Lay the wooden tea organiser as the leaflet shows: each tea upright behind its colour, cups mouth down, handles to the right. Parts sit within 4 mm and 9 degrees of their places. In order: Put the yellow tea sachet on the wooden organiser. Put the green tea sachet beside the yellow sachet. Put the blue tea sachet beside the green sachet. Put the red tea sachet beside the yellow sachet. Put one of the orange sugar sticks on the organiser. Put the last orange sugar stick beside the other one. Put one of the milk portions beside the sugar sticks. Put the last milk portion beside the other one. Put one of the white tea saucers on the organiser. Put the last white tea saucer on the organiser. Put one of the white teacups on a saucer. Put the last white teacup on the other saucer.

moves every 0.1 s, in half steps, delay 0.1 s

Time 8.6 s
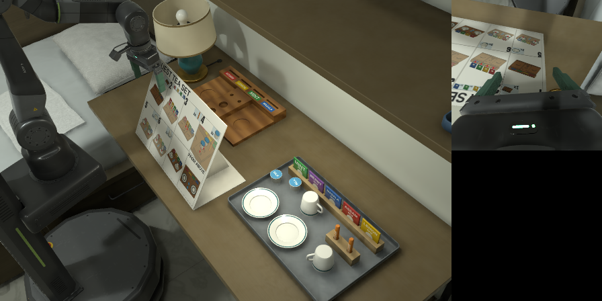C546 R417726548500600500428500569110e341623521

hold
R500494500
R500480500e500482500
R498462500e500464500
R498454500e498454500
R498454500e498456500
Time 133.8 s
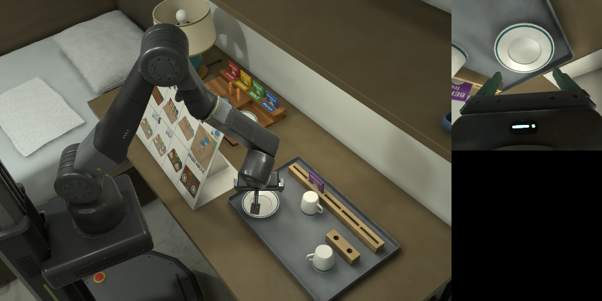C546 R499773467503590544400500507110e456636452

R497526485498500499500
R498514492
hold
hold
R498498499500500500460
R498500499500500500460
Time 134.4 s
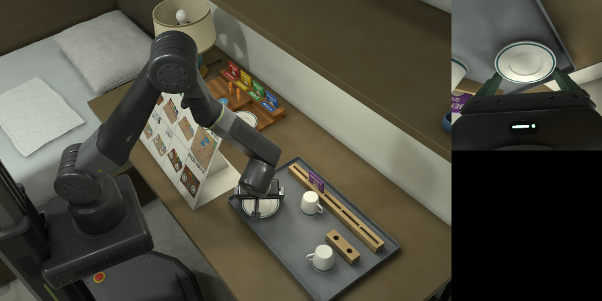C546 R499776465503590543400500507110e458639451

R497500501500500500460
hold
R497498501500500500490
R500498500500500500490
R500498500500500500490
hold
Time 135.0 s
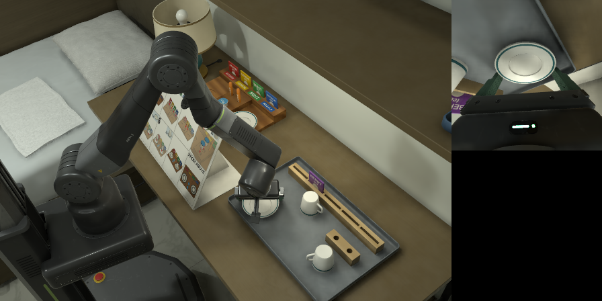C546 R499777465503590543400500507108e458639451

R497498501
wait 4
R499476502
R500452509500498500500
R505442532498496499500
R511444559498494499500
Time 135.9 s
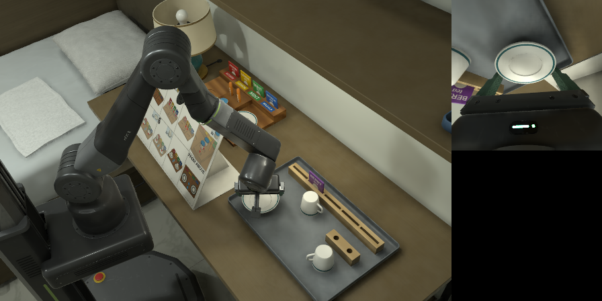C546 R499770466502590543400500506108e455636452

R518446579500490500500
R518448590500490500500
R513450595500490500500
R504454599500490500500
R490466600501488498500
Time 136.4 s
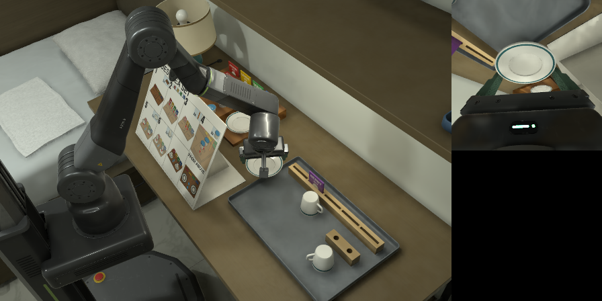C546 R503755492498591542400500496108e445630465

R474478600501488498500
R457490597500488500500
R445498593500486500500
R439504592500486500500
R440504590500486500500
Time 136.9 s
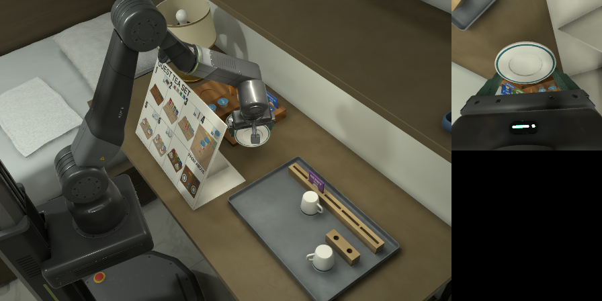C546 R494753516494591541401500485108e439628476

R438504589500486500500
R438504589502486501500
R438504589502486501500
R440504590502486501500
R440504590502486501500
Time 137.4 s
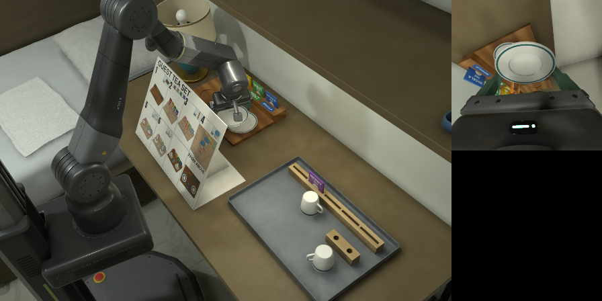C546 R476755543488591540404500471108e431629491

R440504590502488501500
R440504590502488501500
R440504590503488499500
R441506589503488499500
R445508590502488501500
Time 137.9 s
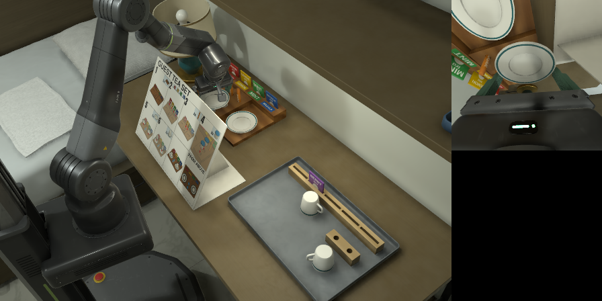C546 R461757566483590539408500461108e425632502

R457516593502490501500
R470526594502490501500
R485534583502492501500
R498536570503494499500
R506530547503496499500
